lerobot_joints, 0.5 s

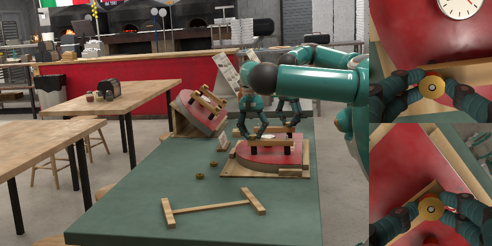R joints 96 83 -62 138 -80 89 115, 350 -215 109, 0 0 -100, -80 61 -1, 20, tips 0 -20 145, 12 18 146, -12 16 146. L joints 117 34 -78 90 -81 88 -110, 472 -32 109, 0 0 -100, -98 18 0, 20, tips 0 23 145, 12 -14 147, -12 -14 146. Torso joints 421. Base. Camera 285 1494 522, 27 -94 -22, -96 -26 -8
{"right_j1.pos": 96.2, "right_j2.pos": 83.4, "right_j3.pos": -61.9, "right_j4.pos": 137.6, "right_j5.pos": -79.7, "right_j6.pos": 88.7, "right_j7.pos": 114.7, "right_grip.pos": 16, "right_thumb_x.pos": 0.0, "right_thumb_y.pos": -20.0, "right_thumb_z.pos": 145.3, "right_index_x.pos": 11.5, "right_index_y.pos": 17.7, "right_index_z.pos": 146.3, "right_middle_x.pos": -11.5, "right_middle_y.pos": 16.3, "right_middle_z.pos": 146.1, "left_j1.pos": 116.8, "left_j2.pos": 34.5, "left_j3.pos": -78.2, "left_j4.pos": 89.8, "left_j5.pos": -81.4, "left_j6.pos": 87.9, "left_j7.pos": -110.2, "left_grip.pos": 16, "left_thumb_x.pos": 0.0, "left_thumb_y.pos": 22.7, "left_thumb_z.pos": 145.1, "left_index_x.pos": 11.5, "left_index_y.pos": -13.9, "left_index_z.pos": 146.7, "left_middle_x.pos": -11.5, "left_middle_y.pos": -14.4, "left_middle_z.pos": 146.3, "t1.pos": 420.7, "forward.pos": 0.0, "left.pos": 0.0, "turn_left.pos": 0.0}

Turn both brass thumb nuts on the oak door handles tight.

{"right_j1.pos": 97.3, "right_j2.pos": 83.7, "right_j3.pos": -63.1, "right_j4.pos": 137.7, "right_j5.pos": -79.4, "right_j6.pos": 88.0, "right_j7.pos": 165.2, "right_grip.pos": 4, "right_thumb_x.pos": 0.0, "right_thumb_y.pos": -5.0, "right_thumb_z.pos": 140.3, "right_index_x.pos": 11.5, "right_index_y.pos": 5.4, "right_index_z.pos": 141.5, "right_middle_x.pos": -11.5, "right_middle_y.pos": 6.1, "right_middle_z.pos": 142.2, "left_j1.pos": 115.2, "left_j2.pos": 34.1, "left_j3.pos": -75.8, "left_j4.pos": 90.1, "left_j5.pos": -83.1, "left_j6.pos": 89.6, "left_j7.pos": -159.7, "left_grip.pos": 4, "left_thumb_x.pos": 0.0, "left_thumb_y.pos": 9.9, "left_thumb_z.pos": 140.2, "left_index_x.pos": 11.5, "left_index_y.pos": 0.1, "left_index_z.pos": 140.7, "left_middle_x.pos": -11.5, "left_middle_y.pos": -3.3, "left_middle_z.pos": 142.4, "t1.pos": 420.4, "forward.pos": 0.2, "left.pos": -0.1, "turn_left.pos": 0.0}
